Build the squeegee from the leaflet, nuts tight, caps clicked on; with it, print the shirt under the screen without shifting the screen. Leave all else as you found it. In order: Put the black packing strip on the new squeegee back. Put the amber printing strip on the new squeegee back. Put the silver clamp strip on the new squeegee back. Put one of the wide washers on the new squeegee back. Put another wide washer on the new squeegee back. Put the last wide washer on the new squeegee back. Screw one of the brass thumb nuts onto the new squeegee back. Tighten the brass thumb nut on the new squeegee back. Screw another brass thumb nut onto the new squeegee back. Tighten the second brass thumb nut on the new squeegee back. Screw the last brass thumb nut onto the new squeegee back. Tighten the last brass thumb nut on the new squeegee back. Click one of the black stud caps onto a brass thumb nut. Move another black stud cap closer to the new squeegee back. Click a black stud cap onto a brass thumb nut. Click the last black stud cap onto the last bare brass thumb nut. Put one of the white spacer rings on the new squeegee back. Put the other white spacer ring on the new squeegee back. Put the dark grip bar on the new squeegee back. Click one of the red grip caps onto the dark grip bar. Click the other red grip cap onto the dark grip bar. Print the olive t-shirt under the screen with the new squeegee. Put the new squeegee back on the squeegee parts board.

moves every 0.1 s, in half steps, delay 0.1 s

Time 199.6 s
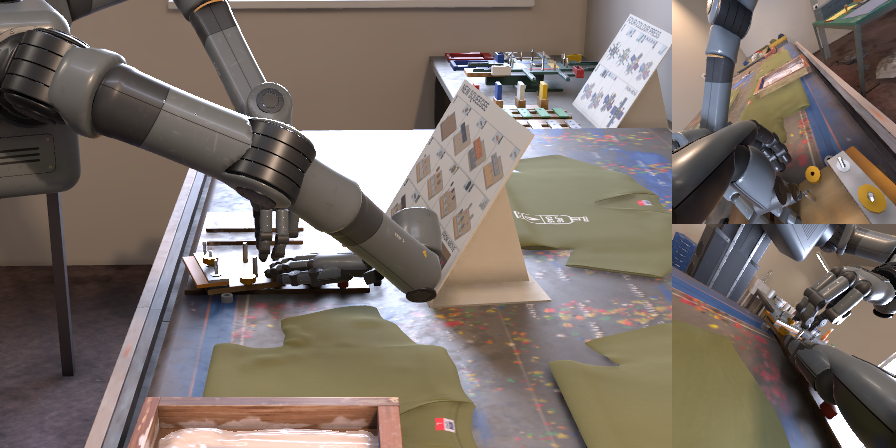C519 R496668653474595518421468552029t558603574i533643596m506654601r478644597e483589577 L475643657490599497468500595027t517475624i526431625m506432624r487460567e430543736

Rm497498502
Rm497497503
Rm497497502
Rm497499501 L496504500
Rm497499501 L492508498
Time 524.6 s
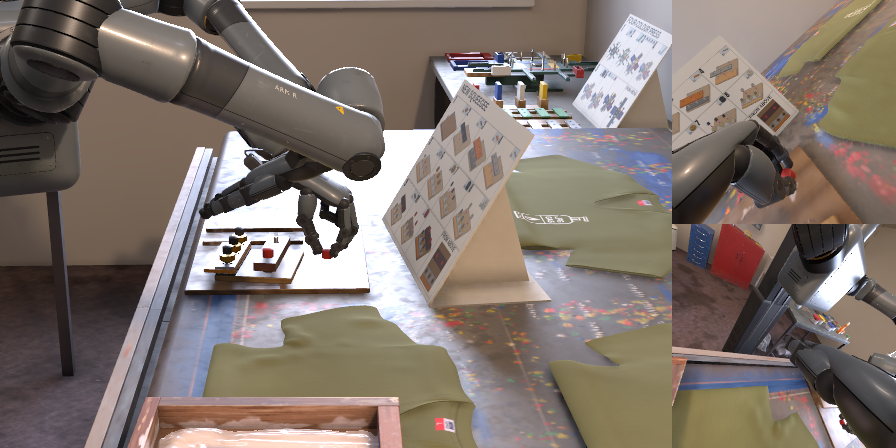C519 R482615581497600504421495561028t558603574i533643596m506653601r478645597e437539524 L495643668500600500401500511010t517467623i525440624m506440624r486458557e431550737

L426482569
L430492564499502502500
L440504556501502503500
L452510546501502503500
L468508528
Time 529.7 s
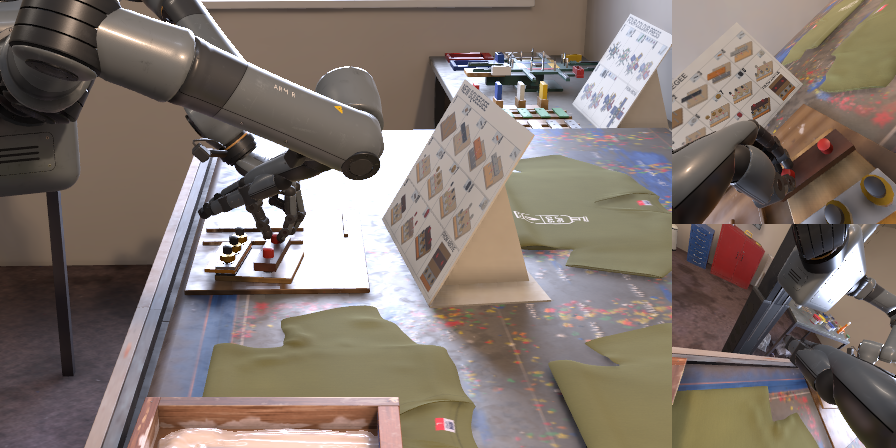C519 R482615581497600504421496561028t558603574i533643596m506653601r478645597e437540524 L477647686500600502401500513007t517465623i525441624m506441624r486457556e414548751

hold
hold
hold
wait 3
L500502500
L500504500t504474489i499514495m500514493
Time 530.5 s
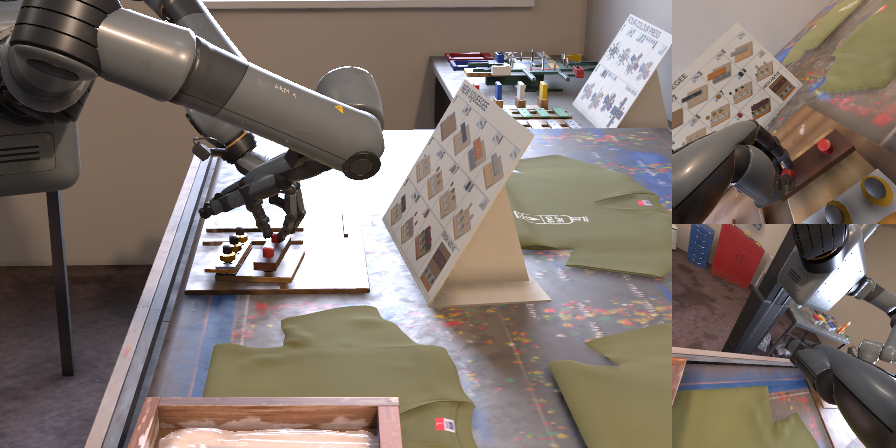C519 R482615581497600504421496561028t558603574i533643596m506653601r478645597e437539524 L477646686500600502401500513007t517464623i525441624m506441625r486457556e414548751

L499504502t501491497i500505498m500505498
L499504502t500501500i500499500m500499500
Lt500501500
Lt500501500i500499500m500498500
Lt500501500i500498500m500498500
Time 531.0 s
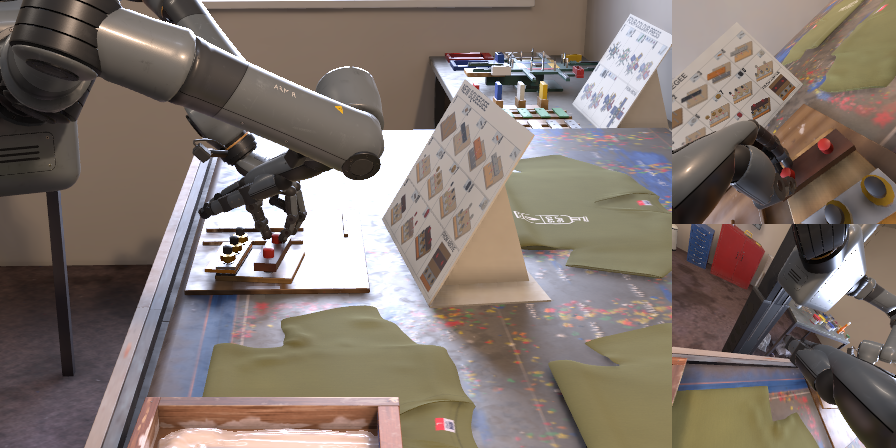C519 R482615581497600504421496561028t558603574i533643596m506653601r478645597e437539524 L477647686500600502401500513012t517467623i525438625m506438625r486457556e414548751

Lt500504500i500496500m500495500r500501502
Lt500505500i500495500m500495500r500501505
Lm500497500r500501505
L500498500i500499500r500501505
L500492500i500501500m500501500r500501505
L496476507500496500500r500501505
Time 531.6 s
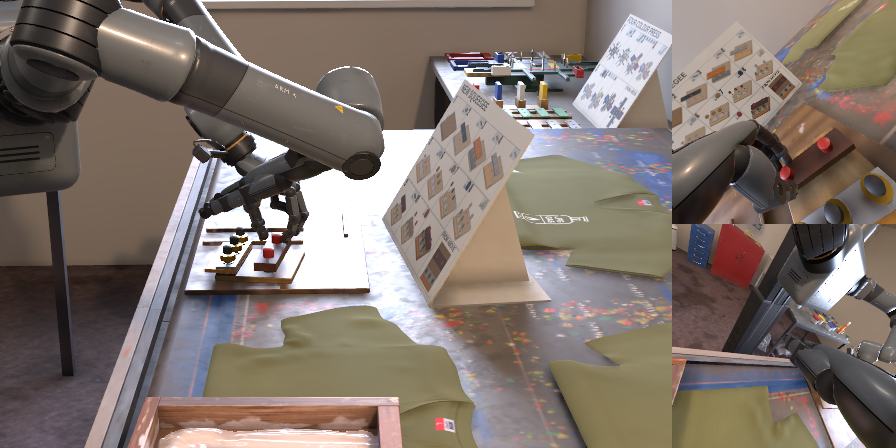C519 R482615581497600504421496561028t558603574i533643596m506653601r478645597e437539524 L477647686500600502401500513022t517472623i525433625m506434625r487459562e414548751

L490456515500488500500t500500501e473468508
L480434532500476500500e451456514
L469418547500466500500e434452516
L465408559500458500500
L462404561500454500500
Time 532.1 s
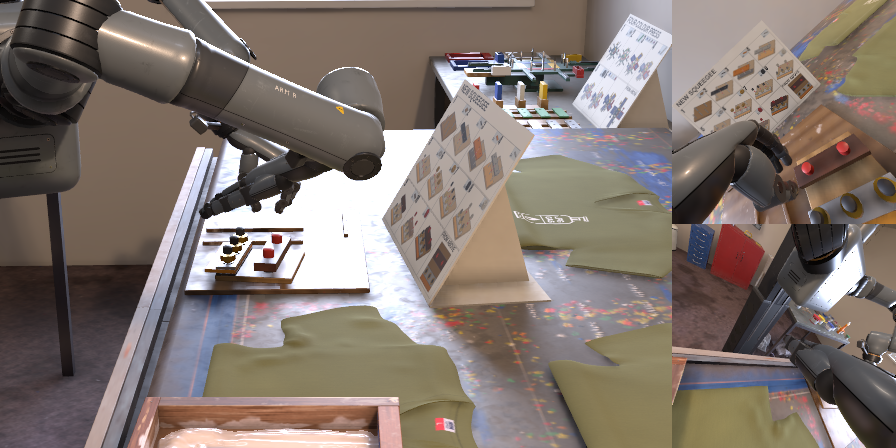C519 R482615581497600504421495561028t558603574i533643596m506653601r478645597e437540524 L472631694500600501400501493021t517472624i525435625m506435625r487460567e399537755

L460406565500454500500
L459414566500452500500
L454432575501446503500
L446454585501438503500
L442476593500430500500
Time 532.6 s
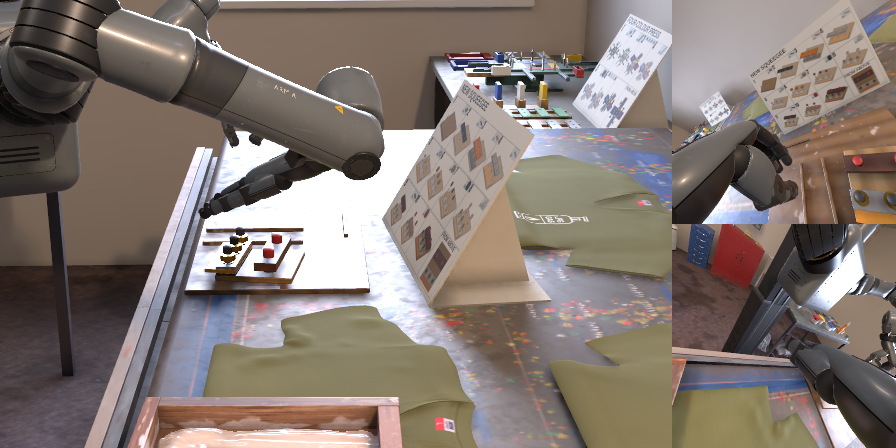C519 R482615581497600504421495561028t558603574i533643596m506653601r478645597e437540524 L461610713501600501414501449021t517472624i525435625m506435625r487460567e375533758

L438492600500426500500
L437500602501426503500
L437504602501426503500
L441510595502430501500
L443516590502434501500
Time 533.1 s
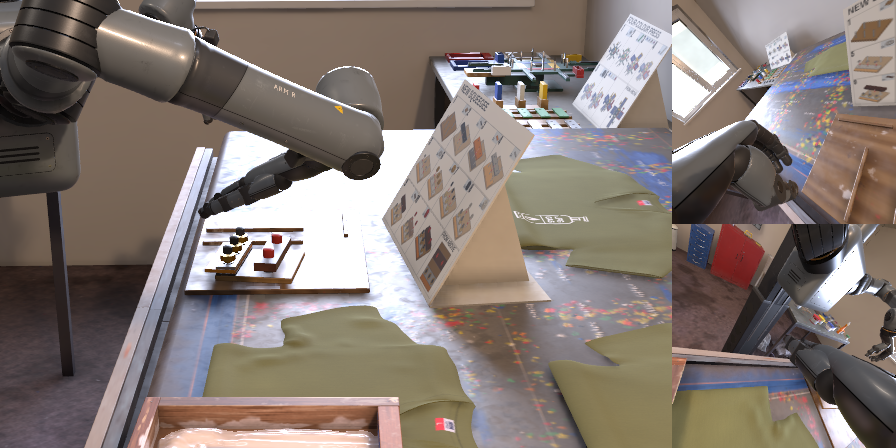C519 R482615581497600504421495561028t558603574i533643596m506653601r478645597e437540524 L445608739501600500464500407021t517472624i525435625m506435625r487460567e359538758

L445520586501436503500
L449522584501440503500
L455520573502448501500
L463516559502456501500
L474510538502470501500
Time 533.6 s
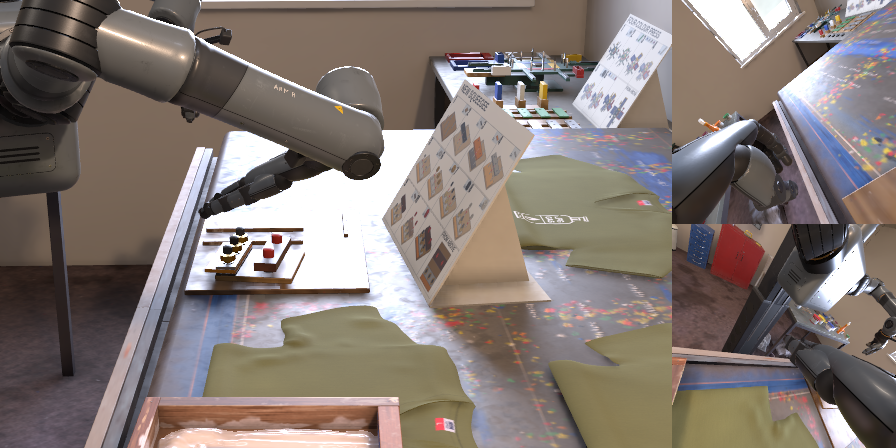C519 R482615581497600504421496561028t558603574i533643596m506653601r478645597e437540524 L433613760501600499517499401021t517472624i525435625m506435625r487460567e354540757

L488506518502486501500
hold
hold
hold
Rt503498501i500498502m500499501
Rt518481511i499491510m500493506r501491508
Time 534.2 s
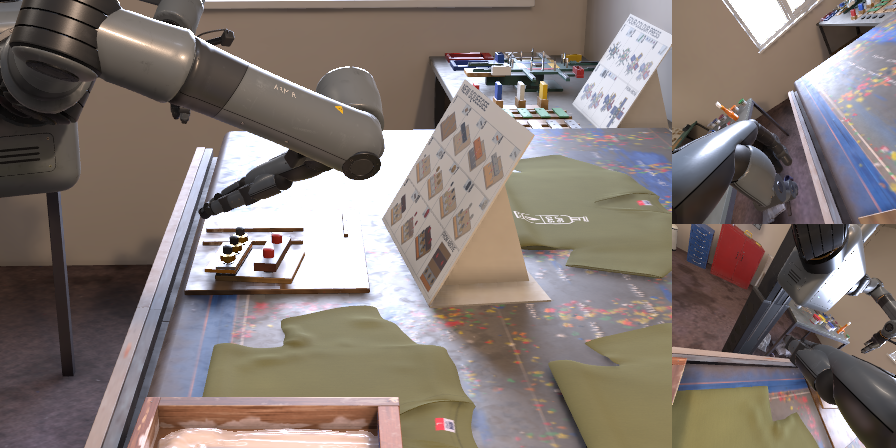C519 R482615581497600504421496561028t558603574i533643596m506653601r478645597e437540524 L430614764500600500526500403021t517472624i525435625m506435625r487460567e354541757

Rt521453530i497478520m500479516r505455523
Rt500425544i496469523m500469520r508412507
Rt458410540i497476516m500463516r507410468
Rt441428521i498484508m500474508r504442451
Rt457456504
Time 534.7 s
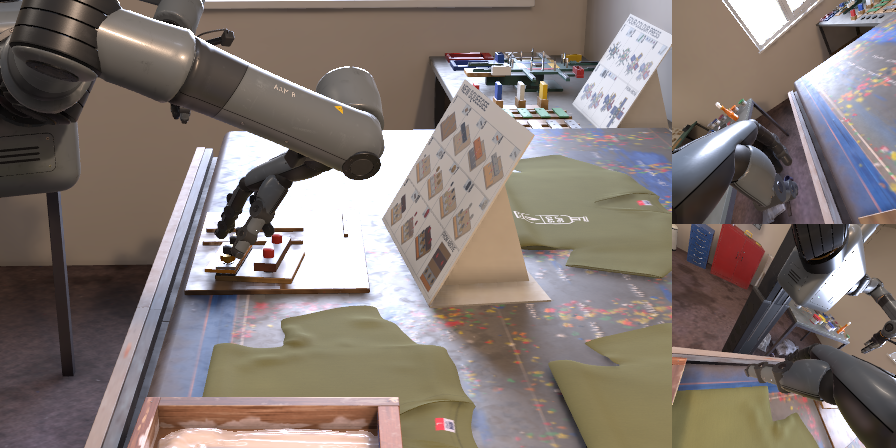C519 R482615581497600504421496561079t554518623i530611621m506615623r487547594e437540524 L430614764500600500526500403021t517472624i525435625m506435625r487460567e354541757

Rt481479497
Rt490492498r500499494
R500500504t493505500i499495500m500494500r500500496
R500498509500498500500t495511501i499490500m500488500
R498494529500494500500t498514501i499488500m500487500
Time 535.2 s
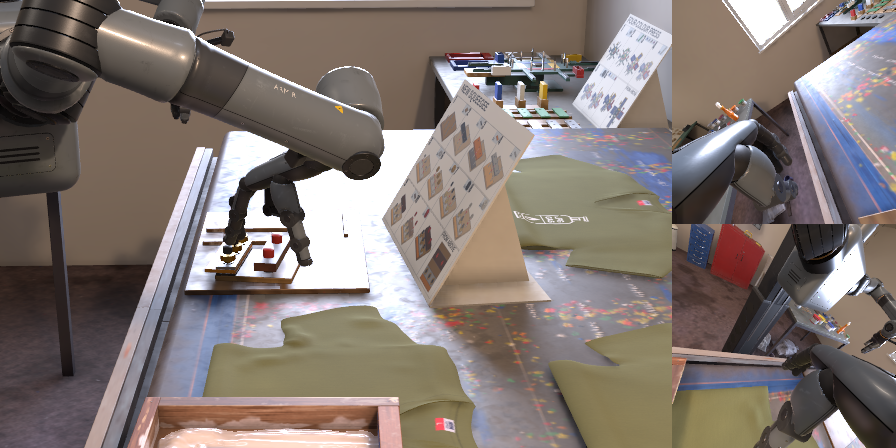C519 R482615581497600504421496561096t517490623i529601625m506605624r487540568e438540524 L430614764500600500526500403021t517472624i525435625m506435625r487460567e354541757

R495490559500490500500i499488500m500487500
R494486590500486500500i499487500m500488500
R494484611501482498500i499487500m500488500
R491488619501482498500t500502498i499494500m500488500e582530538
R491496619503482499500t500508499i500495500m500495500e587528553
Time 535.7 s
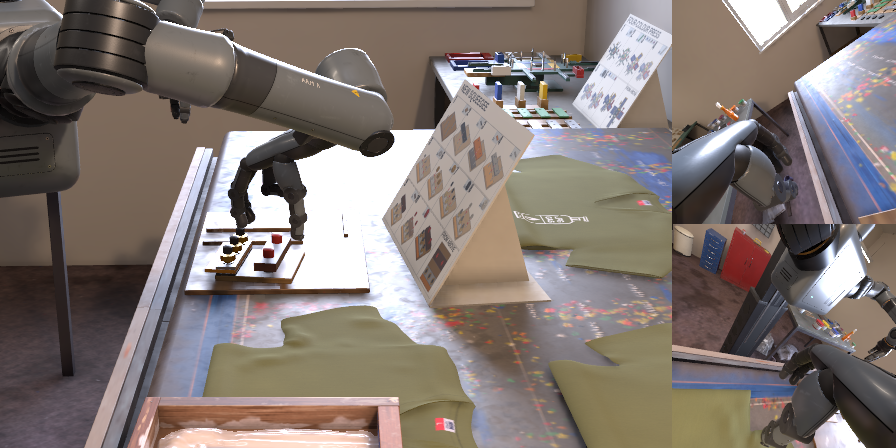C519 R481612602497600503414496551063t517503624i527581625m506584624r487540567e453547530 L430614764500600500526500403021t517472624i525435625m506435625r487460567e354541757

R489504619503480499500t500512500m500495500
R488514621502480501500t500501500i500499500m500499500
R490520618501482498500t501509500i499494500m500493499r500501498
R491522616501482498500t500501500i500499500m500498500r500501500
R491528612503482499500t500505500
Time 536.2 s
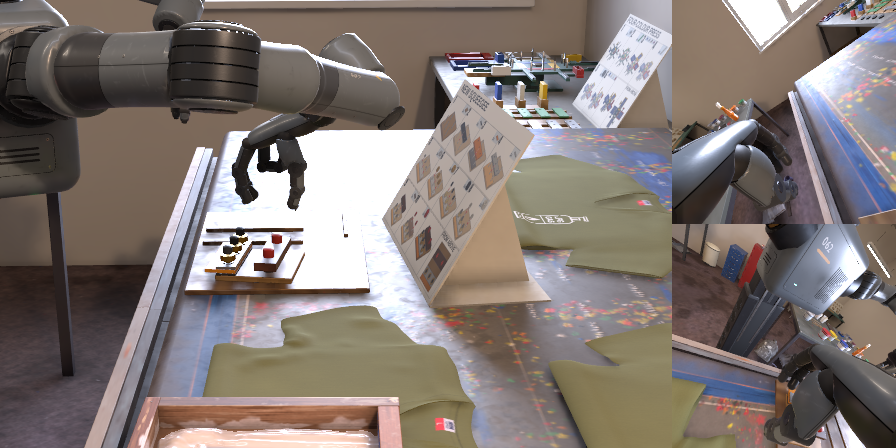C519 R479615634497600503406496534046t517513624i526576625m506576624r487540566e477556552 L430614764500600500526500403021t517472624i525435625m506435625r487460567e353541757

R491536603503484499500t500510499i500497500m500497500r500500499
R491546591503486499500t500502500i500501500m500501500r500499500
R491554582503486499500
R491560578502488496500r500500501e520530589
R492560576502488496500
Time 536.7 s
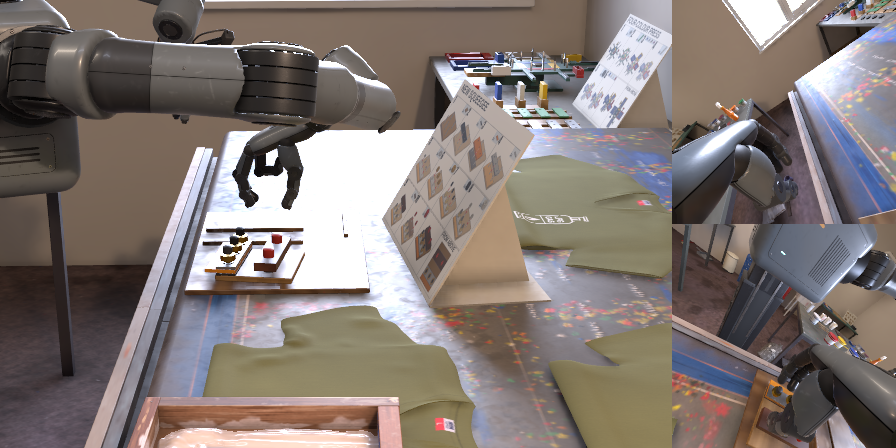C519 R477626660496600503402496520042t517518624i526577625m506576624r487540567e487566577 L430614764500600500526500403021t517472624i525435625m506435625r487460567e353541757

R495556571503490499500
R496550562503490499500
R496538544501492498500
R498522524
R500508509
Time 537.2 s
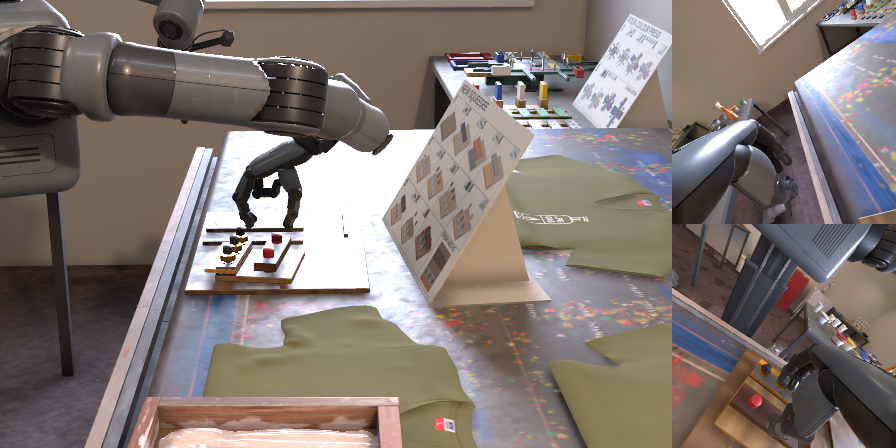C519 R476639676497600503401496511044t517517624i526577625m506577624r487540567e488572594 L430615764500600500526500403021t517472624i525435625m506435625r487460567e353541757

hold
hold
hold
hold
R500500500
hold
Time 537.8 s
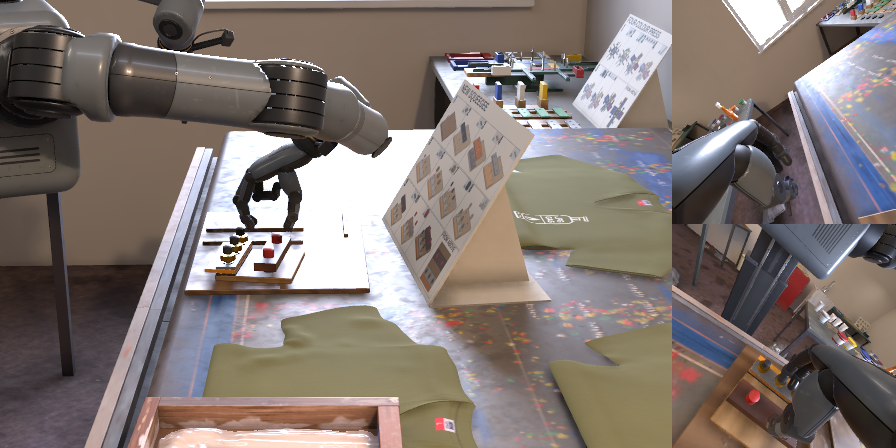C519 R476639677497600503401497512044t517517624i526577625m506577624r487540567e488573594 L430614764500600500526500403021t517472624i525435625m506435625r487460567e353541757

hold
R500506500
R502514501
R503528504
R503538504
R504540502500502500500
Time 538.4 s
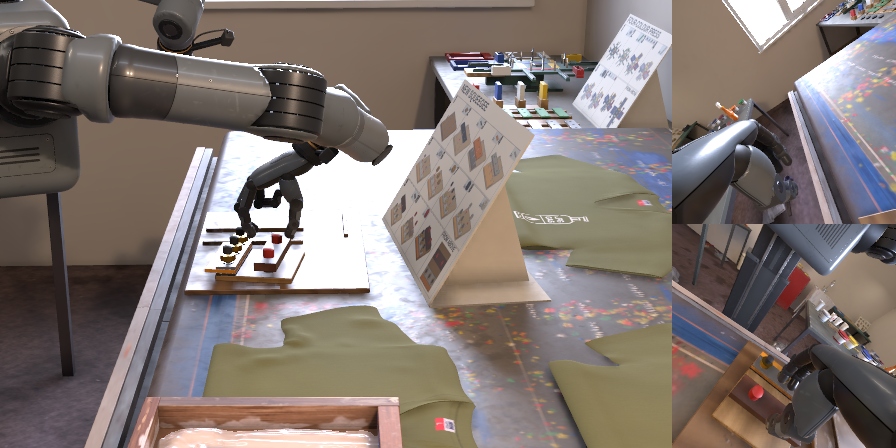C519 R476645677497600503401497512044t517517624i526577625m506577624r487540567e487575596 L430614764500600500526500403021t517472624i525435625m506435625r487460567e353541757

R504534502
R499528502
R499522502
R498520499
R500518500
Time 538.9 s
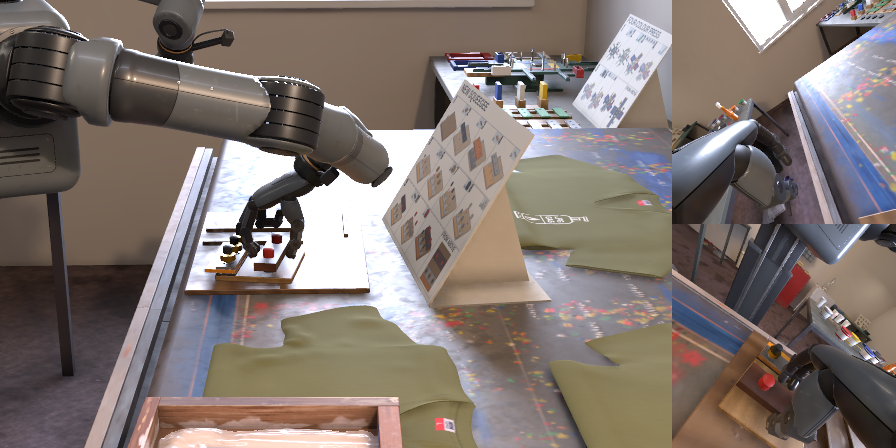C519 R476652678497600503401497513044t517517624i526577625m506577624r487540567e486579597 L430614764500600500526500403021t517472624i525435625m506435625r487460567e353541757

R500516500
R498510499t500504500i500497500m500498500
R498508499t500506500i500495500m500496500
hold
Ri500495500m500496500
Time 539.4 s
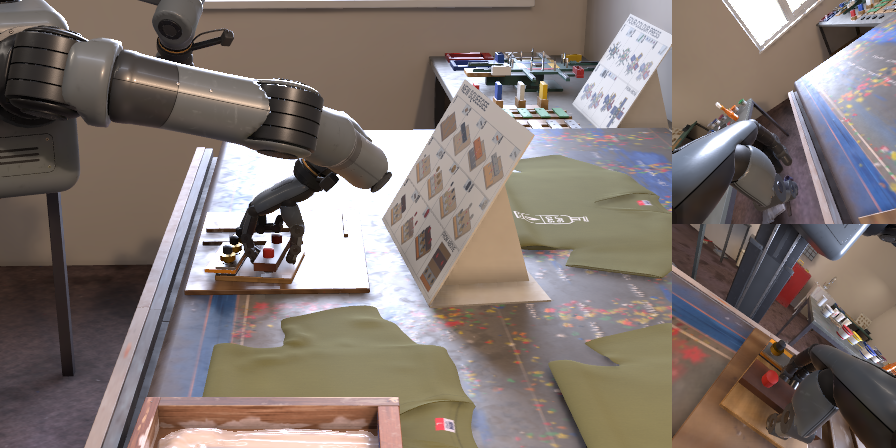C519 R477653678498600503401498513039t517517624i526573625m506573624r487540567e486580598 L430614764500600500526500403021t517472624i525435625m506435625r487460567e353541757

Ri500495500m500496501
Ri500495500m500496501
Rt500504500i500499500m500499500
Rt501515497i500494498m500495497r500500498
Rt502527494i499489497m500490496r500500497
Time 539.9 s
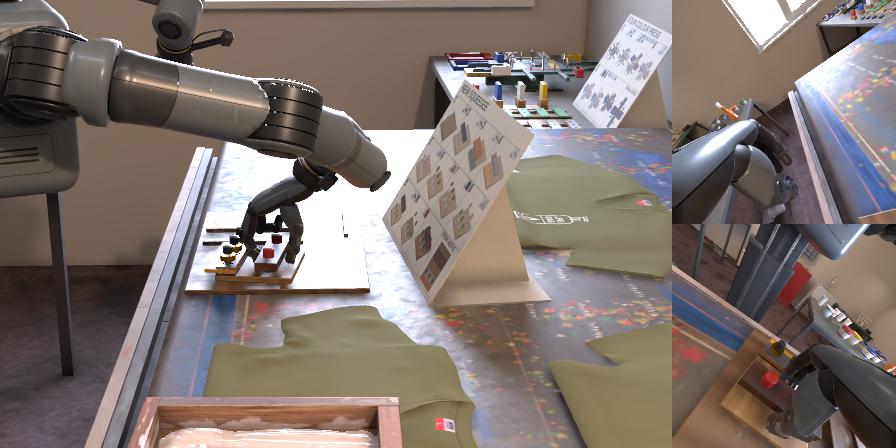C519 R476653678498600503401498513035t517519624i526570625m506570624r487540567e486580598 L430614764500600500526500403021t517472624i525435625m506435625r487460567e353541757

Rt503535489i499484495m500486494r500500497
Rt503531490r500500497
Rt504532489i499482495m500484494r500500497
Rr500500497
Rr500500497
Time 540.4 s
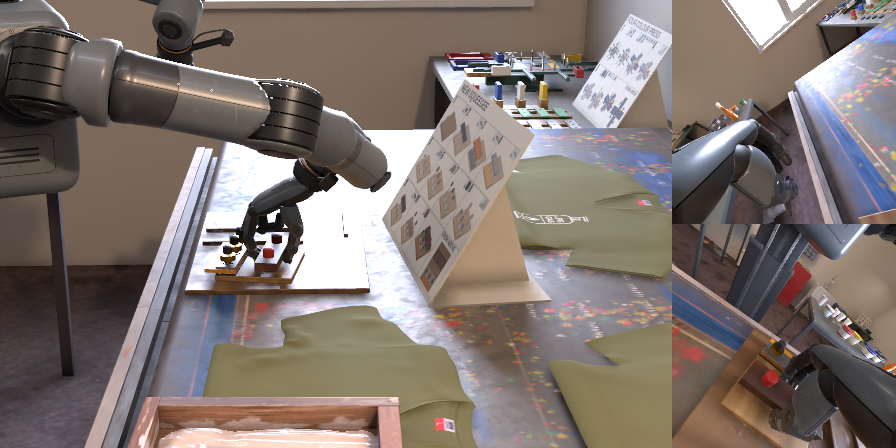C519 R477653678498600503401498513030t516523623i526569624m506569624r487540562e486580598 L430614764500600500526500403021t517472624i525435625m506435625r487460567e353541757

Rr500500497
hold
R498504499r500501498
R498500499
R501488498
R501470498r500501499
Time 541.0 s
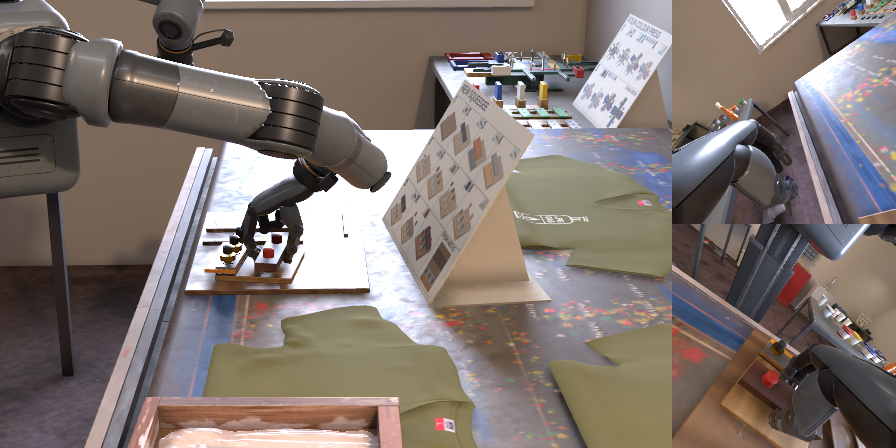C519 R476653678498600503401497513030t516523623i526569624m506569624r487541558e486580597 L430614764500600500526500403021t517472624i525435625m506435625r487460567e353541757

R503446499502500501500
R501428498
R502420496
R501424498
R501444498
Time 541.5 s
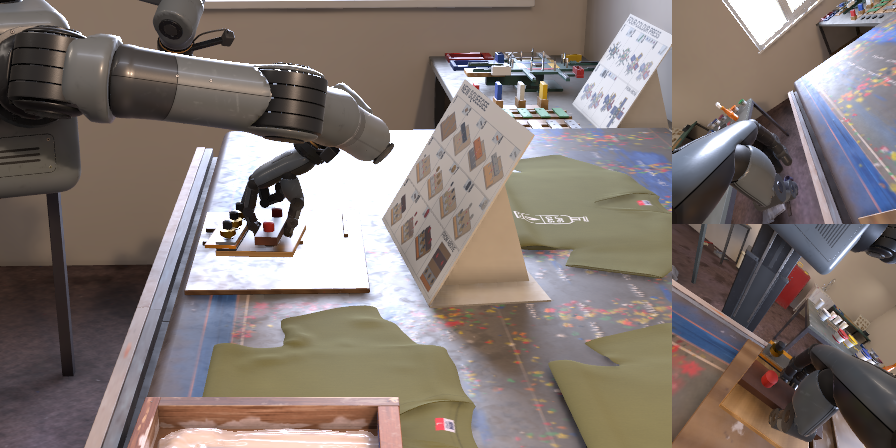C519 R477638677498600504401498512030t516523623i526569625m506569624r487542557e488571594 L430614764500600500526500403021t517472624i525435625m506435625r487460567e353541757

R501468498
R500484500
hold
hold
R498498499
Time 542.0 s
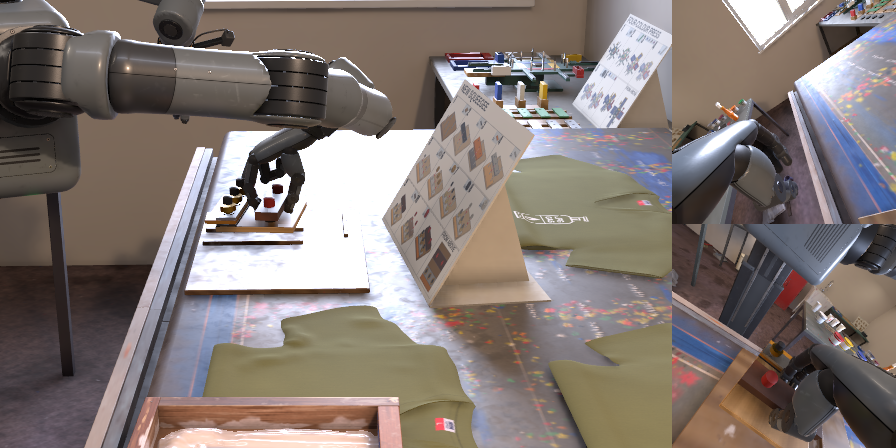C519 R477632677498600504401497512030t516523623i526569625m506569624r487542557e488569594 L430614764500600500526500403021t517472624i525435625m506435625r487460567e353541757

hold
R498498499501500503500
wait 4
B500500498
B500500496
B500500493
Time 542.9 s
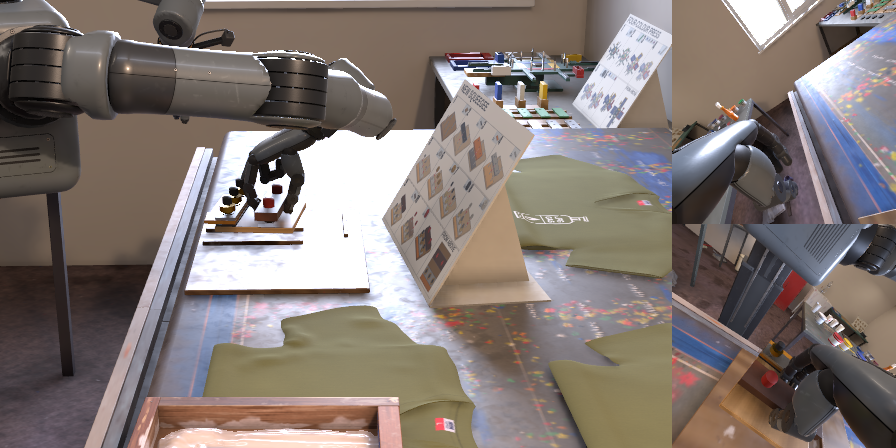C519 R477632677497600504401497513030t516523623i526569625m506569624r487542557e488570593 L431614764500600500526500403021t517472624i525435625m506435625r487460567e354541757

B500500490
B500500488
B500500487
B500500486
B500500485
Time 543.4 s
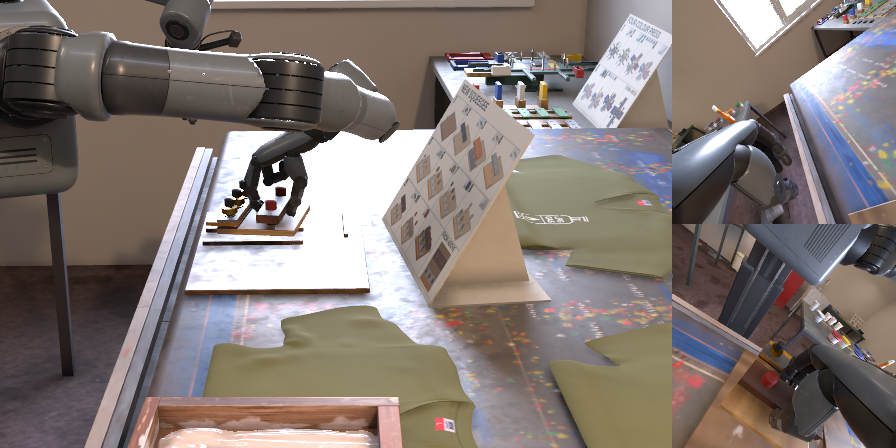C519 R479632673497600504401497516030t516523623i526569625m506569624r487542557e486570588 L436614762500600500522500402021t517472624i525435625m506435625r487460567e359541758

B500500484
B500500483
B500500482
B500500482
B500500483
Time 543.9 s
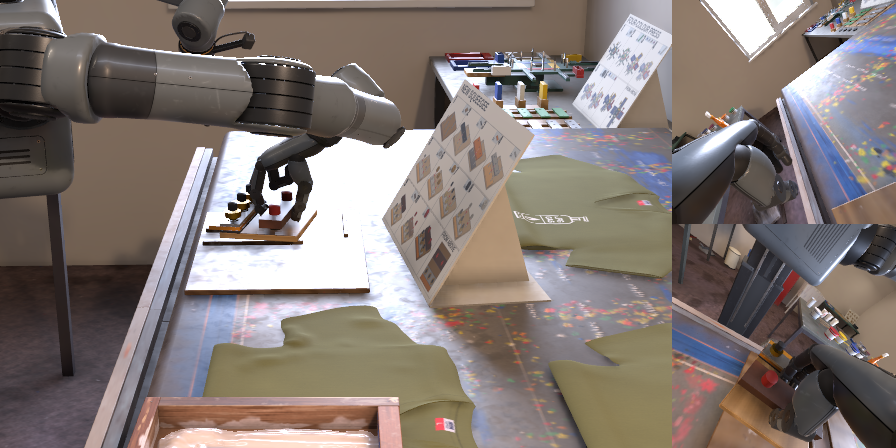C519 R481632667497600504403497523030t516523623i526569625m506569624r487542557e483570581 L444614758500600500516500401021t517472624i525435625m506435625r487460567e367541759

B500500484
B500500484
B500500485
B500500486
B500500488
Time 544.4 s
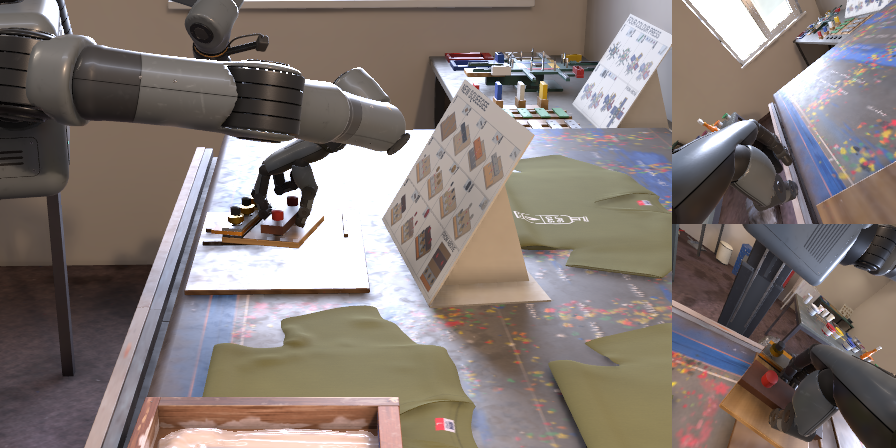C519 R483632660498600504404497528030t516523623i526569625m506569624r487542557e480570575 L451614754500600500510500401021t517472624i525435625m506435625r487460567e375541759

B500500489
B500500491
B500500494
B500500496
hold
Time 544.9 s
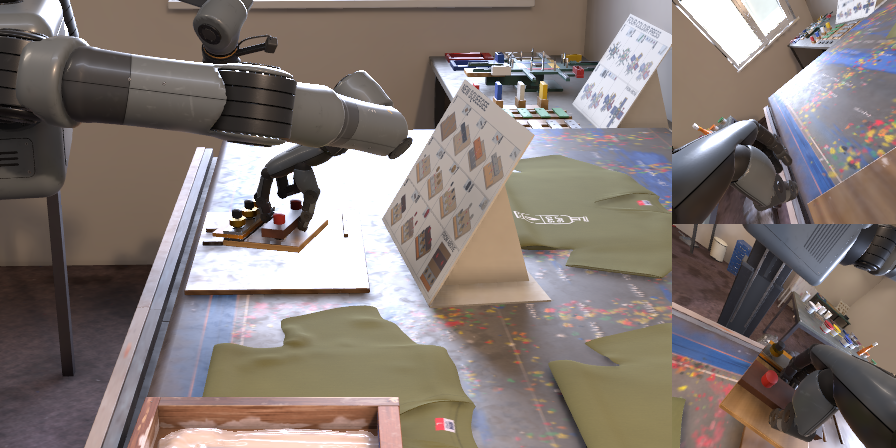C519 R484632656498600504405497531030t516523623i526569625m506569624r487542557e478570572 L455614751500600500507500400021t517472624i525435625m506435625r487460567e378541759

B500500498
B500500498
Rt505532489r500501499 B500500496
B500500493
B500500490
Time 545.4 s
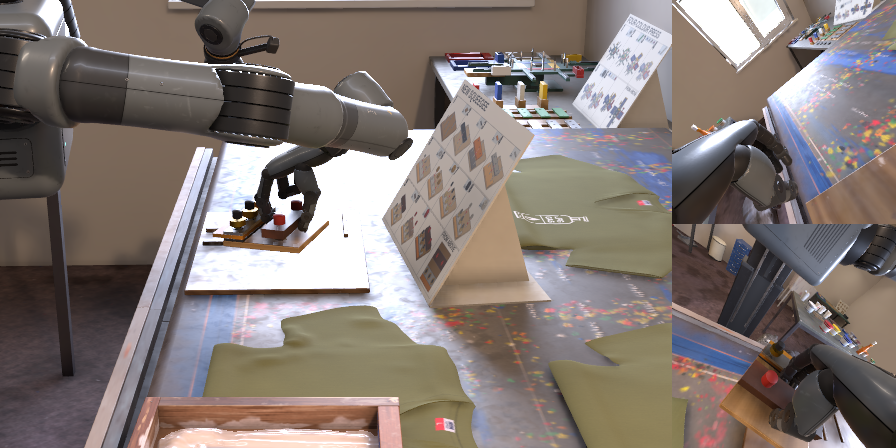C519 R484632655498600504405497532030t516523623i526569625m506569624r486543557e477570571 L456614750500600500506500400021t517472624i525435625m506435625r487460567e380541759

B500500488
B500500487
B500500486
B500500485
B500500484
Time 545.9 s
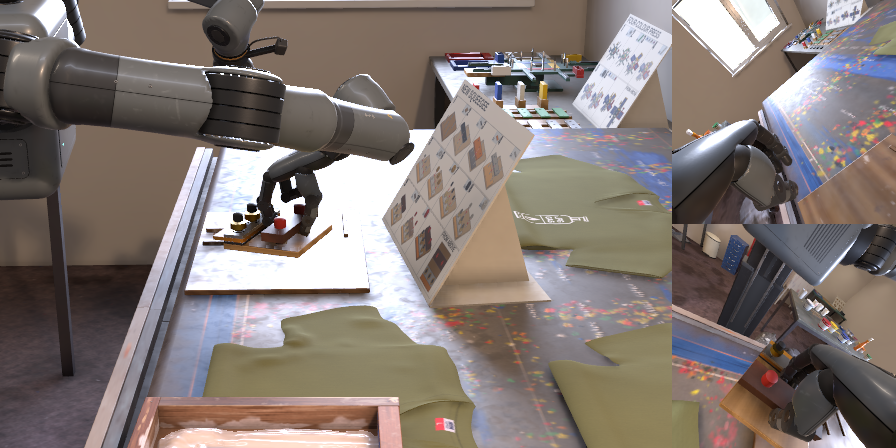C519 R485632650498600504407497537030t517523623i526569625m506569624r486543556e474570566 L462614746500600500501500400021t517472624i525435625m506435625r487460567e386541758

B500500483
B500500482
B500500482
B500500483
B500500484
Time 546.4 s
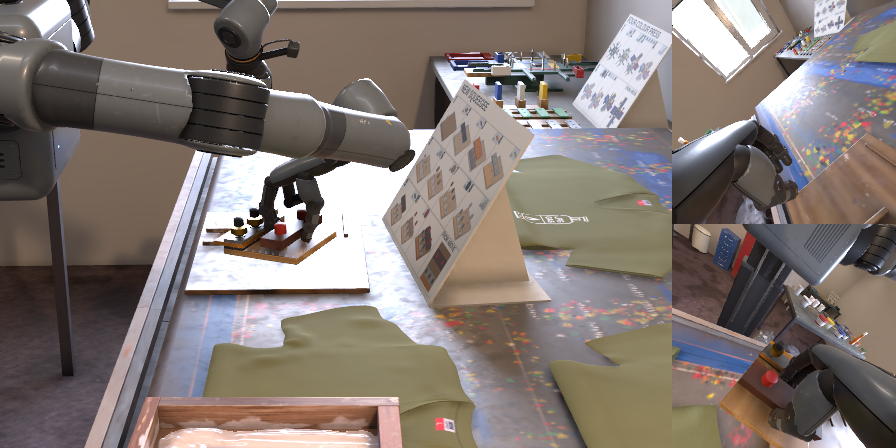C519 R486632643498600504410497543030t517523623i526569625m506569624r486543556e470570559 L469614740500600500495500400021t517472624i525435625m506435625r487460567e394541757

B500500485
B500500486
B500500487
B500500489
B500500491
